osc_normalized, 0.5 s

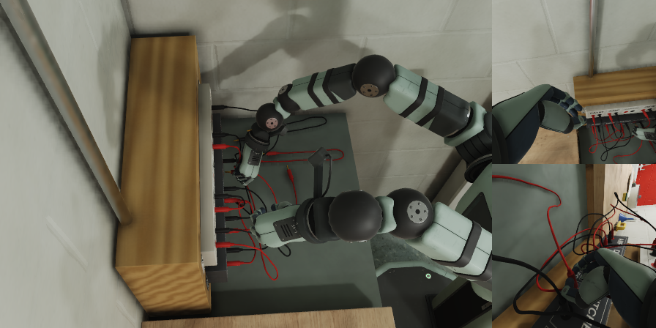R 632 -298 139, 56 -19 -81, 1 98 -22, 2, tips 15 28 90, 16 48 92, 5 37 53, -8 36 47. L 585 26 587, 4 -61 -79, -92 -33 20, 9, tips 13 -29 105, 18 -50 105, 3 -50 105, -10 -51 102. Base. Camera 639 380 1363, -2 -50 -87, -100 6 -1

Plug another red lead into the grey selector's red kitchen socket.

[0.047, -0.001, -0.003, 0.000, 0.000, 0.000, 1.00, 0.000, 0.000, 0.000, 0.000, 0.000, 0.000, 0.000, 0.000, 0.000, 0.000, 0.000, 0.000, 0.000, 0.000, 0.000, 0.000, 0.000, 0.000, 0.78, 0.000, 0.000, 0.000, 0.000, 0.000, 0.000, 0.000, 0.000, 0.000, 0.000, 0.000, 0.000, 0.000, 0.000, 0.000]
